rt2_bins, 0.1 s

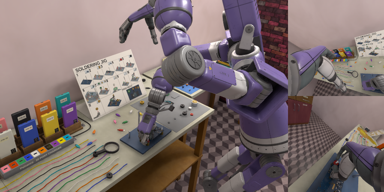R 426 72 28, 1 0 -100, 34 94 0, 12, tips 18 28 106, 19 64 108, 7 45 62, -10 43 56. L 464 111 541, 0 0 -100, -100 0 0, 96, tips 15 12 123, 21 -106 124, 4 -106 125, -13 -107 122. Base. Camera 281 1041 877, 14 -84 -52, -98 -19 3

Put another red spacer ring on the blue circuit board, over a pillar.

0 128 128 132 128 128 128 223 128 128 128 128 128 128 128 128 128 128 128 128 128 128 128 128 128 128 0 128 128 128 128 128 128 128 128 128 128 128 128 128 128 128
